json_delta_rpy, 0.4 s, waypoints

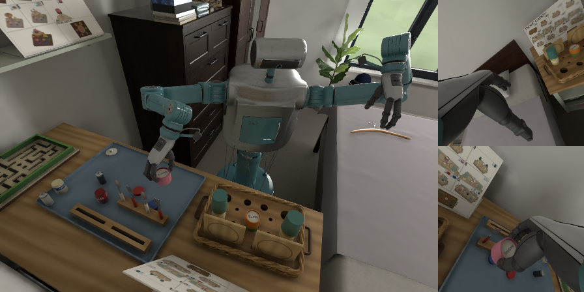R 576 -403 202, 0 0 -100, 78 -63 0, 48, tips 15 16 124, 22 78 125, 4 79 125. L 431 320 394, 0 0 -100, -100 0 0, 96, tips 15 12 123, 21 -106 124, 4 -106 125. Base. Camera 1072 -215 778, -75 0 -66, -3 100 4

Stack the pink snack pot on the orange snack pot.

{"right": {"position": {"x": 45.3, "y": 142.8, "z": 35.7}, "rotation": {"roll": 0.1, "pitch": 0.0, "yaw": 0.1}, "grip": 0.35, "thumb": {"thumb_x": 0.7, "thumb_y": 9.0, "thumb_z": -1.0}, "index": {"index_x": -0.7, "index_y": -5.2, "index_z": -0.5}, "middle": {"middle_x": 0.3, "middle_y": -2.3, "middle_z": -0.6}}, "left": {"position": {"x": 0.4, "y": 0.2, "z": -0.1}}, "base": {"forward": 0.2, "left": 0.1, "turn_left": 0.0}}
